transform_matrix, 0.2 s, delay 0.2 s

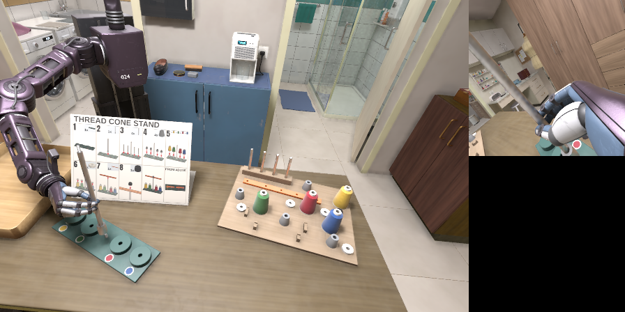R 651 -337 1005, 55 78 -29, 83 -55 10, 5, tips 12 30 104, 21 47 105, 6 49 106, -9 36 47, -19 36 43. Base. Camera 1188 -364 1516, -57 55 -61, 65 76 7
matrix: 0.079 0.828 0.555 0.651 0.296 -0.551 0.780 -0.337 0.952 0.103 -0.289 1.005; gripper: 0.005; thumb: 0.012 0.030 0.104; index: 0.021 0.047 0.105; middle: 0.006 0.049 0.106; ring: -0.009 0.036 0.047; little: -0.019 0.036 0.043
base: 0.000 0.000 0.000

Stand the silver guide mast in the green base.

matrix: 0.060 0.808 0.586 0.649 0.231 -0.582 0.780 -0.341 0.971 0.088 -0.221 0.990; gripper: 0.000; thumb: 0.014 0.053 0.094; index: 0.018 0.036 0.101; middle: 0.005 0.037 0.099; little: -0.018 0.036 0.043
